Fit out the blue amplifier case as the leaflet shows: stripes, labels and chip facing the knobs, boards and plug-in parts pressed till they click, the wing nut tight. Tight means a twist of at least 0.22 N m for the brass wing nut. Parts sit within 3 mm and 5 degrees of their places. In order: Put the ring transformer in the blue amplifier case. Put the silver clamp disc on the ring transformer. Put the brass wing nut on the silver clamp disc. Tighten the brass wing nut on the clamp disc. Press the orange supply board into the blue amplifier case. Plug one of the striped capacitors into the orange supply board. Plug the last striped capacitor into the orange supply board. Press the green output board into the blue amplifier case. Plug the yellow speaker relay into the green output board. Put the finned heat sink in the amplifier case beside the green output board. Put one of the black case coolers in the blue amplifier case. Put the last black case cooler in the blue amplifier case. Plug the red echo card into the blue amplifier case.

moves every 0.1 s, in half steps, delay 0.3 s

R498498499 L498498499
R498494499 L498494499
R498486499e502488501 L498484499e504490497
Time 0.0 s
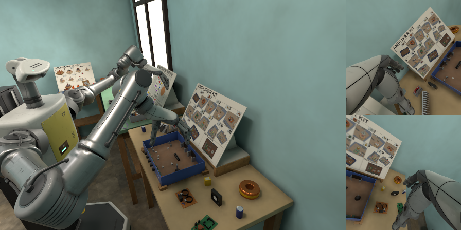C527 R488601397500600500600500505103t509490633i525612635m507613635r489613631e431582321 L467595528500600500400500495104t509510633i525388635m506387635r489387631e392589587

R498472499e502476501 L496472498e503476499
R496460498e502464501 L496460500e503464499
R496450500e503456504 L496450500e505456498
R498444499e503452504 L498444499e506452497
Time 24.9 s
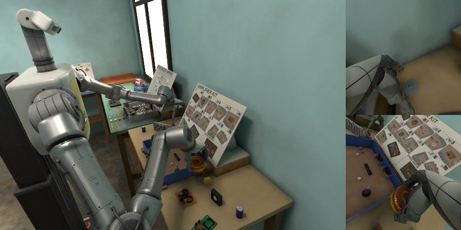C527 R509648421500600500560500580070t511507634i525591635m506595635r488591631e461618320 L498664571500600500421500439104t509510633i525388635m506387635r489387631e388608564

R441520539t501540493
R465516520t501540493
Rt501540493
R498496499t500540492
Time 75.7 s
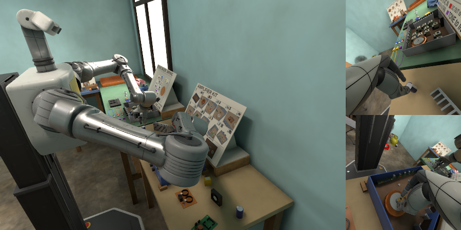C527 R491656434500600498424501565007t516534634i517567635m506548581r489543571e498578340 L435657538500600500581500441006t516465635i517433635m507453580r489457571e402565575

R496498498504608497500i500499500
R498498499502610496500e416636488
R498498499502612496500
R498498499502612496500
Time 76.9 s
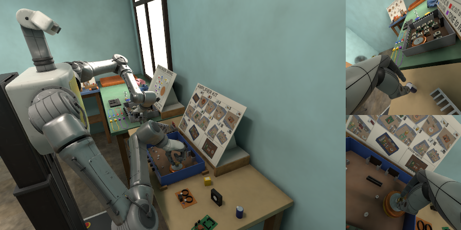C527 R491656434499600501595500531007t516534635i517566636m506548580r489543571e462632340 L435657538500600500581500441006t516465635i517433635m507453580r489457571e402565574

R500486500500412500500t500502500i499500499
R499478497500384500500i500501500
R499474497502378501500e574350419
R498476499503376504500t500499500
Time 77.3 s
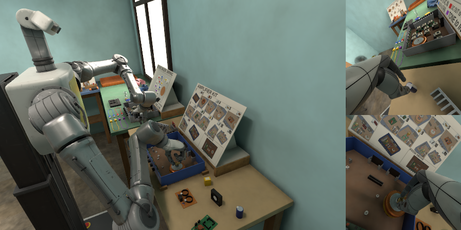C527 R491656434500600500591500541006t516534634i517566636m506548580r489543571e464629338 L434657538500600500581500441006t516465635i517433635m507453580r489457571e402565574

R498482499503378504500
R501486498504384505500
R503492499503390504500e571394546
R502494501501390503500e561438568
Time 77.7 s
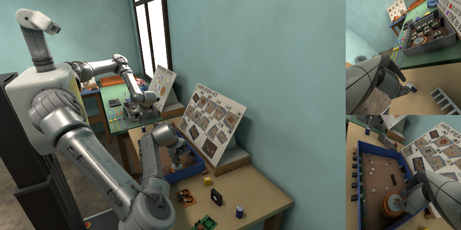C527 R491652434501600498527502596005t516536634i517566636m506548581r489543571e479601323 L435657538500600500581500441006t516465635i517433635m507453580r489457571e402565574

R497494501500384504500
R495492502500378504500
R495492502500376504500
R495496502498376504500
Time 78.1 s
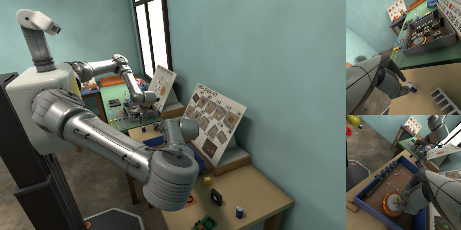C527 R491652434502600499448502585006t516535634i517566636m506548581r489543571e493579330 L435657538500600500581500441006t516465635i517433635m507453580r489457571e402565575

R496502503497376501500e531506622
R497508501496374498500
R498512499496376498500
R496516498496404500500e507506581
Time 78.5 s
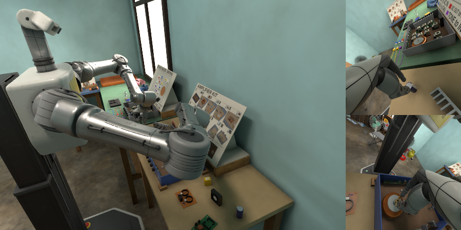C527 R491651434500600501401500514006t516535634i517566636m506548581r489543571e502579351 L435657538500600500581500441006t516465635i517433635m507453580r489457571e402565575

R498518499496450500500
R498516499498512499500
R499510497501572498500
R499504497500610500500
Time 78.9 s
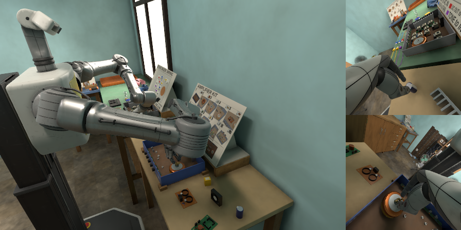C527 R491654434500600501423500436006t516535634i517566636m506548581r489543571e505580370 L434657538500600500581500441006t516465635i517433635m507453580r489457571e402565575

R499500497500622500500e484502406
R499498497502624501500
R500498500502624501500
R500498500502624501500
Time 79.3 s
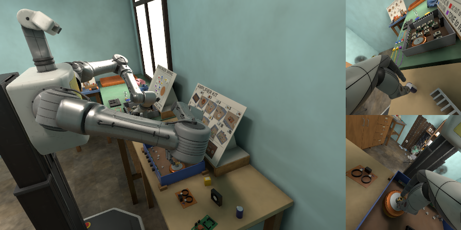C527 R491656434500600500405500470006t516535634i517567636m506548581r489543571e504582363 L435657538500600500581500441006t516465635i517433635m507453580r489457571e402565575

R501498498503620499500
R501500498504618497500
R498500499504616500500e434550414
R496498500504614500500i499500499e418594428
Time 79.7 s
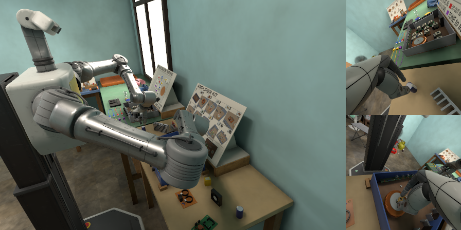C527 R491656434500600498417501555006t516534634i517566636m506548581r489543571e498582342 L434657538500600500581500441006t516465635i517433635m507453580r489457571e402565575

R496498498504618497500
R498498499504622497500
R498498499502624496500
R498498499500626496500
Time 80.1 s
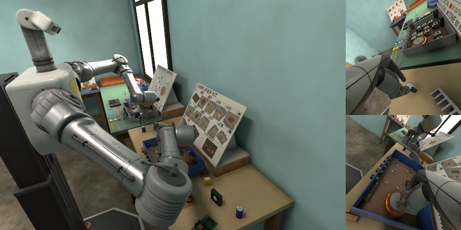C527 R491657434499600498485502599006t516534634i517567636m506548581r489543571e485591325 L434657538500600500581500441006t516465635i517433635m507453580r489457571e402565575

R499498502500626496500
R497498501500610496500i499499500
R496498498499566497500
Rt500502500
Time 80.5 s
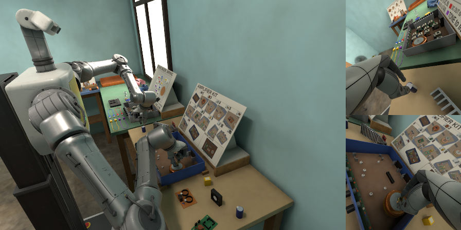C527 R491657434498600500567502574007t516534634i517567635m506548581r489543571e467620328 L434657538500600500581500441006t516465635i517433635m507453580r489457571e402565575

R498498499
Rt500502500
R498496499498486499500
R500490500498440499500
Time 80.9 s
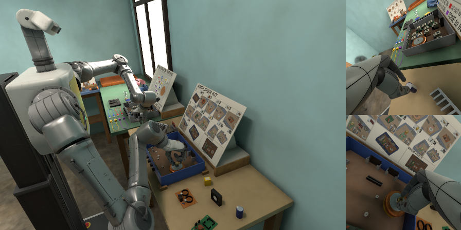C527 R491656434499600501595501531007t516534634i517567635m506548581r489543571e459635342 L435657538500600500581500441006t516465635i517433635m507453580r489457571e402565574

R500482500500398500500t500502499e559398404
R499476497502380501500i500500501e574364401
R497474496504378502500t500499500e580348425
R498478499504378502500e585342459
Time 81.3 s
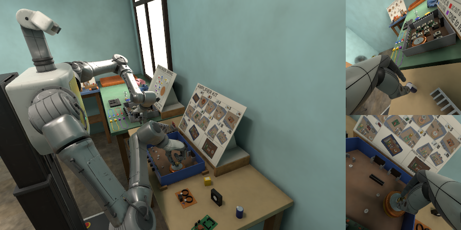C527 R491656434500600499588501548006t516534635i517566635m506548581r489543571e462630337 L434657538500600500581500441006t516465635i517433635m507453580r489457571e402565574

R500484500503378504500i500500499e588348496
R503490499503384504500e582374529
R503492499503388504500e571412555
R500494500502384505500e563452578
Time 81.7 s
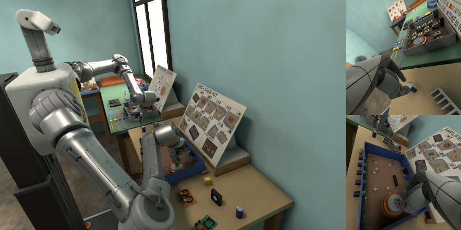C527 R491652434501600498519502598006t516535634i517567636m506548580r489543571e478601323 L435657538500600500581500441006t516465635i517433635m507453580r489457571e402565575

R495492502500378504500
R495494502500376504500
R496494503498376504500
R496498503497376501500
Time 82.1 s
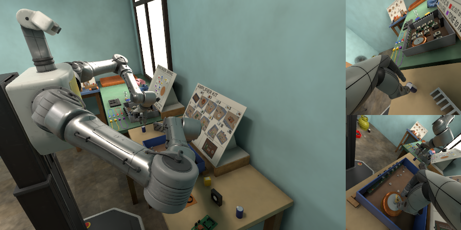C527 R491652433502600500439501579006t516535634i517566635m506548581r489543571e493582332 L435657538500600500581500441006t516465635i517433635m507453580r489457571e402565575

R496504500497376501500e528500619
R496512500496376500500
R497516501496384498500e519480602
R497518501496426498500e513476570
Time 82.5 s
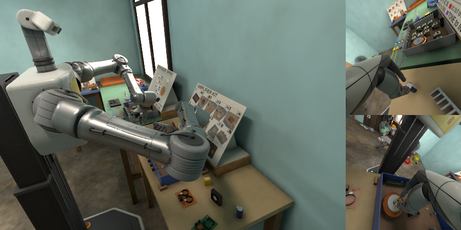C527 R491651434501600501400500502006t516534634i517566635m506548581r489543571e502582353 L435657538500600500581500441006t516465635i517433635m507453580r489457571e402565575

R498516499498480499500
R499512497498544499500
R500506496500594500500
R500500496500618500500
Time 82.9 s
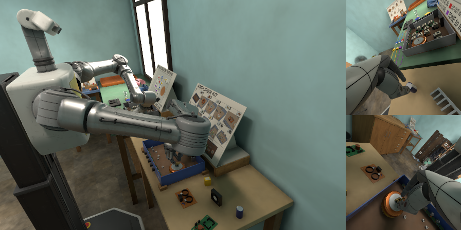C527 R491655434500600501426500433006t516534634i517566635m506548581r489543571e505579372 L434657538500600500581500441006t516465635i517433635m507453580r489457571e402565575

R499498497502624501500
R498498499502624501500
R500500500502624501500i499500501
R500500500503624499500
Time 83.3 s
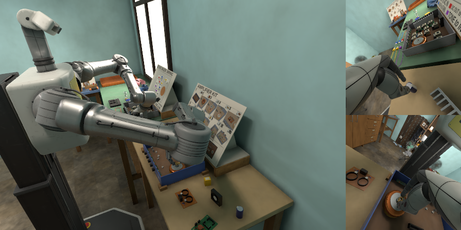C527 R491656434500600499402500480006t516534634i517566635m506548581r489543571e504581361 L435657538500600500581500441006t516465635i517433635m507453580r489457571e402565575

R501498498503624499500t500501500
R499498497504620500500e438534407
R498498499505614498500
R496498500504616497500i500499499e414606444
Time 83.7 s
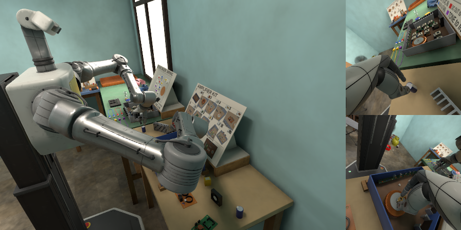C527 R491657434500600498424502565007t516534634i517567636m506548580r489543571e496582339 L434657538500600500581500441006t516465635i517433635m507453580r489457571e402565575

R497498501504620497500
R497498501504624497500
R498498499502626496500
R498498499500626496500
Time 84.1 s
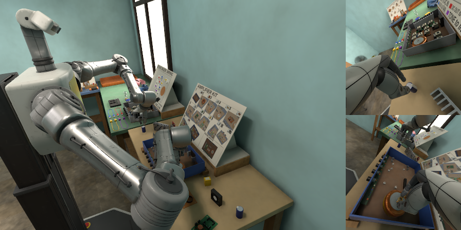C527 R491657434499600498498502600006t516535635i516567636m506548580r489543571e483594323 L434657538500600500581500441006t516465635i517433635m507453580r489457571e402565575

R498498499500622496500
R497498501499584497500
R497498501497538496500t500501499
hold
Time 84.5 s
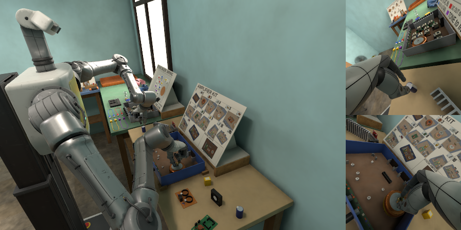C527 R491657434498600500577501564007t516534635i517567635m506548581r489543571e464624331 L434657538500600500581500441006t516465635i517433635m507453580r489457571e402565575

hold
R498490499498450499500e533452450
R500482500500400500500e562400404
R499476497502378501500e574366397
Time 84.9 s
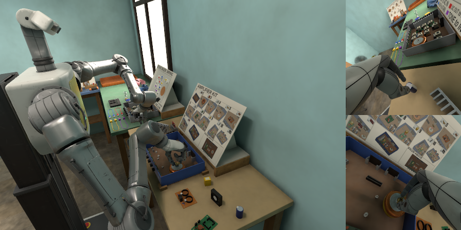C527 R491657434500600501595500531007t516534634i517566635m506548581r489543571e458635342 L435657538500600500581500441006t516465635i517433635m507453580r489457571e402565574

R499474497501376503500
R498478499503376504500
R498482499503378504500
R501488498503384504500
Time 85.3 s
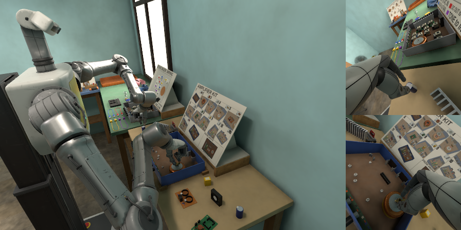C527 R491654434501600499563501577006t516534634i517566635m506548581r489543571e469618328 L434657538500600500581500441006t516465635i517433635m507453580r489457571e402565575

R501492498503388504500e571406550
R500494500503384504500e561448573
R496492503502380505500
R496492503500376504500
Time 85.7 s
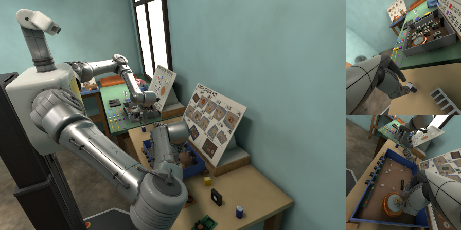C527 R491652434501600498480502598006t516535634i517566635m506548581r489543571e486588325 L435657538500600500581500441006t516465635i517433635m507453580r489457571e402565575

R496494503498376504500
R495498502497376501500
R496502500497376501500
R496508500497376501500e522500613
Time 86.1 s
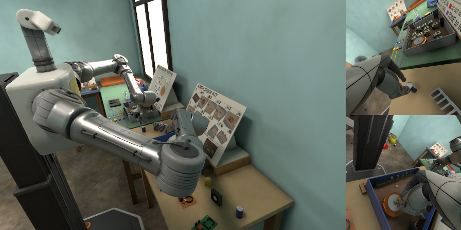C527 R491651434501600501413501549006t516535634i517566635m506548581r489543571e498581341 L435657538500600500581500441006t516465635i517433635m507453580r489457571e402565574

R497514501497378501500e520478608
R498518499496416498500e514476577
R498518499e505492539
R497514496498532499500e497508492
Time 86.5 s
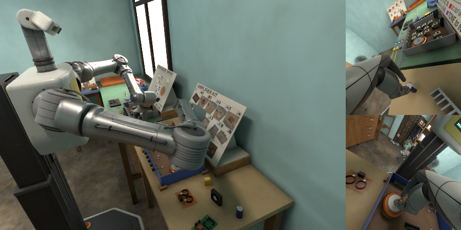C527 R491652434500600501407500463006t516535634i517566635m506548581r489543571e504582363 L435657538500600500581500441006t516465635i517433635m507453580r489457571e402565575

R499506497500588500500
R499500497500616500500e483522412
R499500497500624500500
R501500498502624501500
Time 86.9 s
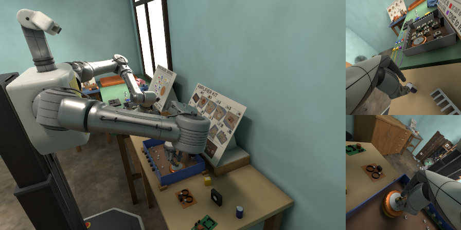C527 R490656434500600500421500439006t516535634i517566635m506548581r489543571e505580371 L434657538500600500581500441006t516465635i517433635m507453580r489457571e402565575

R501498498503624499500
R501498498503624499500t500500501e460496391
R501500498503624499500
R499500497504620500500e444524405
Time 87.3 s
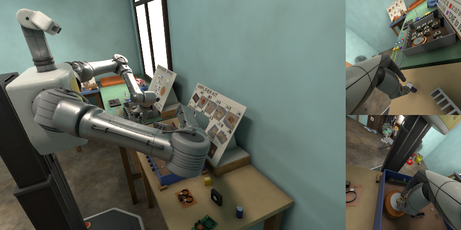C527 R491657434500600499402501521006t516534634i517566635m506548581r489543571e501583351 L435657538500600500581500441006t516465635i517433635m507453580r489457571e402565575

R498498499505616498500e430562418
R497498501505616498500
R497498501504620497500
R498498499502622496500
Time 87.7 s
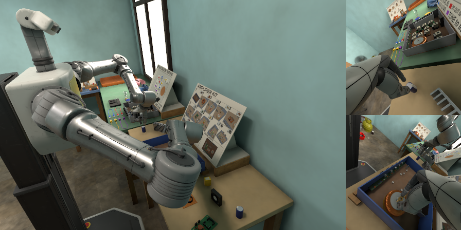C527 R491657434500600498454502589006t516534635i517567635m506548581r489543571e491584330 L434657538500600500581500441006t516465635i517433635m507453580r489457571e402565575

R498498499502624496500t500501499
R498498499502626496500
R498498499500626496500
R498496499499594497500
